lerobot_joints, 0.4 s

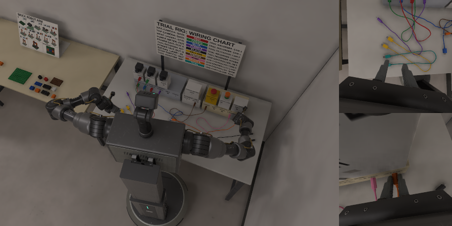R joints 19 47 -26 72 -38 -34 73, 559 -525 70, 49 -9 -87, -18 -98 0, 14. L joints 36 67 -56 131 -67 -36 111, 392 340 209, 34 -16 -93, -42 -91 0, 36. Torso joints 927. Base. Camera -449 -226 1874, 47 10 -88, 19 -98 -1
{"right_j1.pos": 19.0, "right_j2.pos": 47.3, "right_j3.pos": -26.4, "right_j4.pos": 72.2, "right_j5.pos": -37.8, "right_j6.pos": -33.7, "right_j7.pos": 72.8, "right_grip.pos": 13, "left_j1.pos": 36.1, "left_j2.pos": 66.7, "left_j3.pos": -56.2, "left_j4.pos": 131.0, "left_j5.pos": -66.7, "left_j6.pos": -35.7, "left_j7.pos": 111.3, "left_grip.pos": 33, "t1.pos": 927.1, "forward.pos": 0.0, "left.pos": 0.0, "turn_left.pos": 0.0}

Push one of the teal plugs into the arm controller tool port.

{"right_j1.pos": 18.9, "right_j2.pos": 47.3, "right_j3.pos": -26.4, "right_j4.pos": 72.3, "right_j5.pos": -37.9, "right_j6.pos": -33.8, "right_j7.pos": 72.9, "right_grip.pos": 24, "left_j1.pos": 36.1, "left_j2.pos": 66.6, "left_j3.pos": -56.3, "left_j4.pos": 130.8, "left_j5.pos": -66.7, "left_j6.pos": -35.6, "left_j7.pos": 111.2, "left_grip.pos": 33, "t1.pos": 927.2, "forward.pos": -0.2, "left.pos": 0.0, "turn_left.pos": 0.0}
